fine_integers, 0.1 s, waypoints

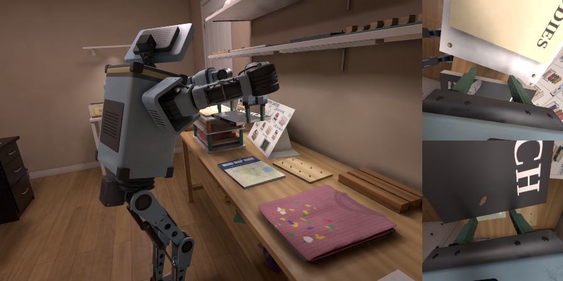R 435 -309 254, -2 -4 -100, 97 -24 -1, 70. L 504 -28 253, 1 5 -100, 97 -24 0, 71. Base. Camera -446 -1053 535, 59 74 -31, 76 -64 -7
43490,-30910,25438,24617,19221,-665,6994,50418,-2764,25283,-24552,-19133,-631,7053,0,0,0

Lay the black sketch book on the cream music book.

43689,-27622,26819,24998,18855,-351,6990,51179,-1642,26587,-25196,-18536,-270,7045,-3,49,4
